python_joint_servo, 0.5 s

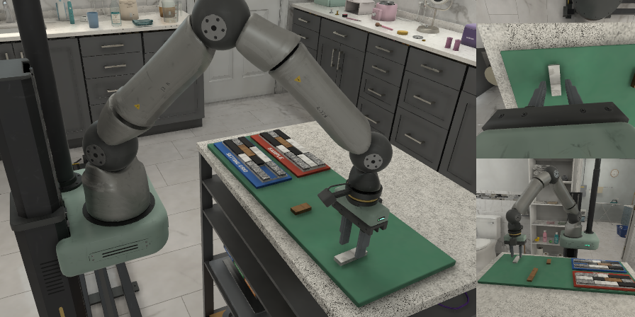R joints 45 37 8 99 -7 46 -37, 460 -333 48, 0 0 -100, -7 100 0, 38. Torso joints 523. Base. Camera -64 -863 643, 38 79 -49, 91 -42 2
arm.servo_j([0.780, 0.637, 0.148, 1.720, -0.124, 0.797, -0.648])
arm.gripper.move(0.038)
torso.move(0.523)
base.move(0.000, 0.000, 0.000)

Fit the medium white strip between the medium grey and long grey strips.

arm.servo_j([0.776, 0.663, 0.141, 1.723, -0.126, 0.768, -0.640])
